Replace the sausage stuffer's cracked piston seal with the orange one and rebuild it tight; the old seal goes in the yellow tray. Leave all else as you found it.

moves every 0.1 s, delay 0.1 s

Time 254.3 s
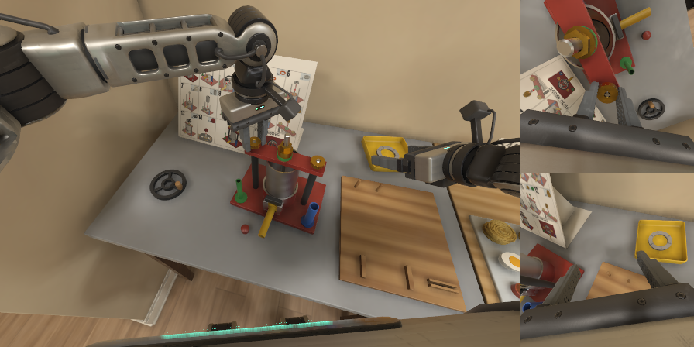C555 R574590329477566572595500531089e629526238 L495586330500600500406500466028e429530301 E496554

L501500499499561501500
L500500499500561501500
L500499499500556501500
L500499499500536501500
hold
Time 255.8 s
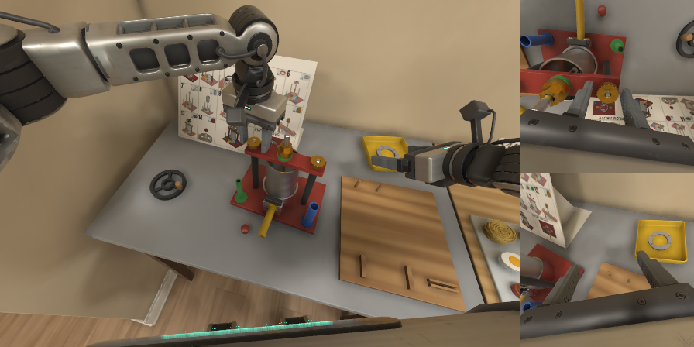C555 R574590329477566572595500531089e629526238 L495586330500600500404500530044e430530301 E496554

L499501500500439500500
L500500500500440500500
L500500500500440500500
L500500500500439500500
L500500500501439500500
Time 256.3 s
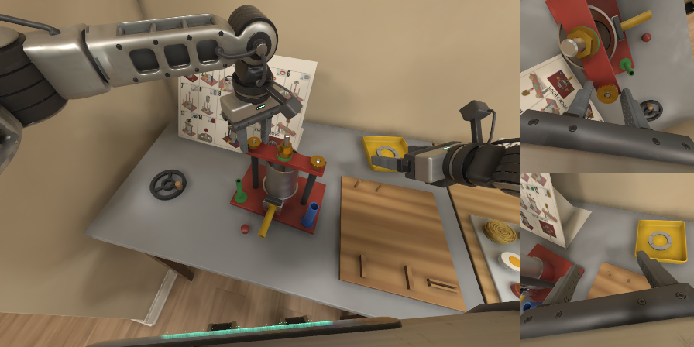C555 R574590329477566572595500531089e629526238 L495586330500600500432500427044e430530301 E496554

L500500500501440500500
L500500500500440500500
L500500500500439500500
L500500500501439500500
L500500500501440499500e498496500
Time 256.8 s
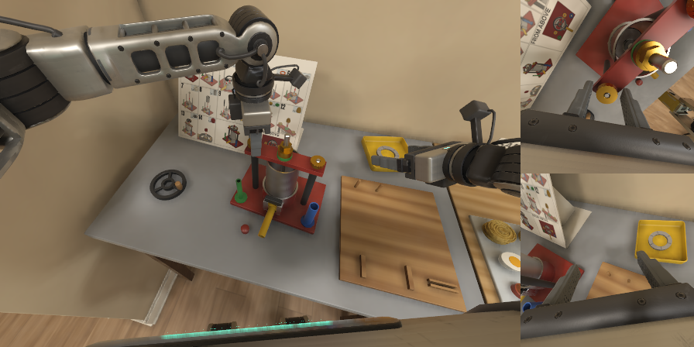C555 R574590329477566572595500531089e629526238 L495586330499600500525500403044e430531301 E496554

L500500500501440499500
L500500500500439500500
L500500500500439500500
L500500500500440500500
L500500500500440500500
